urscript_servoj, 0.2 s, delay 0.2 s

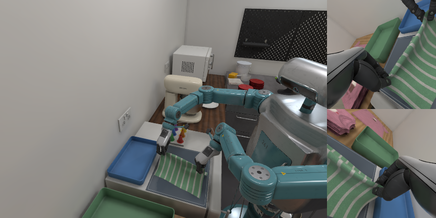R joints 88 39 -86 80 92 -47 -14, 607 -152 102, 5 4 -100, 62 78 6, 0, tips 15 28 124, 20 42 123, 4 43 123. L joints 92 -1 -96 100 52 -111 128, 447 -27 104, 6 2 -100, -86 -51 -6, 0, tips 16 -27 124, 19 -42 122, 5 -42 124. Torso joints 301. Base. Camera 700 506 776, -12 -85 -51, -99 12 2
servoj([1.5396, 0.6834, -1.5081, 1.3932, 1.6030, -0.8196, -0.2527]) # right
rq_move(255) # right
set_thumb([0.015, 0.028, 0.124]) # right
set_index([0.020, 0.042, 0.123]) # right
set_middle([0.004, 0.043, 0.123]) # right
servoj([1.6003, -0.0180, -1.6700, 1.7445, 0.9033, -1.9455, 2.2309]) # left
rq_move(255) # left
set_thumb([0.016, -0.027, 0.124]) # left
set_index([0.019, -0.042, 0.122]) # left
set_middle([0.005, -0.042, 0.124]) # left
set_torso([0.301])
set_base([0.000, 0.000, 0.0000])

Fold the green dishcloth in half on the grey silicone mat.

servoj([1.6524, 0.8297, -1.5730, 1.7053, 1.2679, -0.8175, 0.3545]) # right
set_thumb([0.016, 0.037, 0.122]) # right
set_index([0.019, 0.037, 0.121]) # right
set_middle([0.005, 0.041, 0.122]) # right
servoj([1.7985, 0.1681, -1.7287, 1.9280, 0.9245, -1.7211, 2.0198]) # left
set_thumb([0.016, -0.038, 0.121]) # left
set_index([0.019, -0.037, 0.120]) # left
set_middle([0.004, -0.041, 0.123]) # left
set_base([0.000, 0.000, 0.0001])
